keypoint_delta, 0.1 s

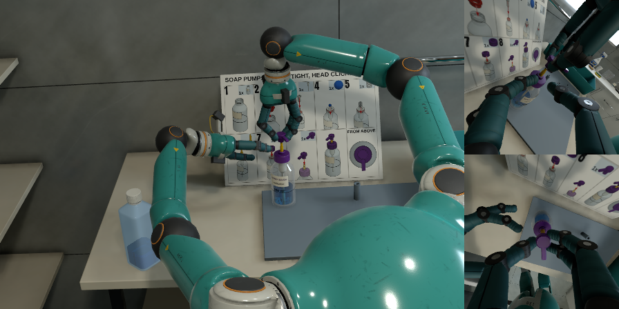R 59 761 1486, 0 100 3, 92 -1 39, 12, tips 0 -15 144, 12 16 146, -12 13 146. L 13 789 1467, 87 35 36, 49 -49 -72, 39, tips 0 17 145, 12 -13 147, -12 -64 147. Base. Camera 1768, -4 48 88, 100 7 0

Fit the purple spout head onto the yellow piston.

R500500500512500502487500498t500532481i500471486m500475488 L500500500498502503502497497t500500500i500499500m500501500 B500500500
